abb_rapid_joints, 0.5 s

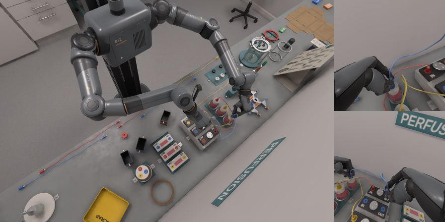R joints 73 41 -68 99 48 -62 89, 653 53 1037, 2 37 -93, 100 -3 1, 0, tips 17 43 123, 25 62 127, 6 34 114, -14 43 56. L joints 55 59 -58 71 88 -40 23, 735 289 918, -2 -38 -92, -100 4 0, 0, tips 16 -42 122, 25 -61 127, 6 -32 114, -14 -43 56. Torso joints 664. Base. Camera 723 -298 1780, -27 29 -92, 63 77 6
T_ROB_R: MoveAbsJ [72.9,40.9,-68.4,98.6,48.2,-62.4,88.5], vmax, fine, tool0;
T_ROB_R: g_MoveTo 0.0;
T_ROB_R: Set_thumb [16.6,42.8,122.6];
T_ROB_R: Set_index [24.8,62.2,126.6];
T_ROB_R: Set_middle [5.6,34.1,113.7];
T_ROB_R: Set_ring [-13.6,43.1,56.2];
T_ROB_L: MoveAbsJ [55.4,58.6,-57.9,71.1,87.6,-40.3,22.9], vmax, fine, tool0;
T_ROB_L: g_MoveTo 0.0;
T_ROB_L: Set_thumb [16.4,-41.9,121.7];
T_ROB_L: Set_index [24.7,-60.8,127.5];
T_ROB_L: Set_middle [5.6,-32.5,113.7];
T_ROB_L: Set_ring [-13.5,-42.7,56.3];
Set_torso [663.8];
Set_base [0.0,0.0,0.0];

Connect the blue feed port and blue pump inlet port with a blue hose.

T_ROB_R: MoveAbsJ [72.9,40.8,-68.5,98.6,48.1,-62.3,88.5], vmax, fine, tool0;
T_ROB_R: Set_thumb [23.3,82.2,97.8];
T_ROB_R: Set_index [21.8,20.9,103.5];
T_ROB_R: Set_middle [5.6,31.5,112.1];
T_ROB_R: Set_ring [-13.5,43.2,56.1];
T_ROB_L: MoveAbsJ [54.3,59.2,-56.9,71.4,89.0,-39.7,22.2], vmax, fine, tool0;
T_ROB_L: Set_thumb [26.1,-85.4,90.9];
T_ROB_L: Set_index [21.4,-21.2,108.0];
T_ROB_L: Set_middle [5.6,-29.8,111.7];
T_ROB_L: Set_ring [-13.4,-42.8,56.2];
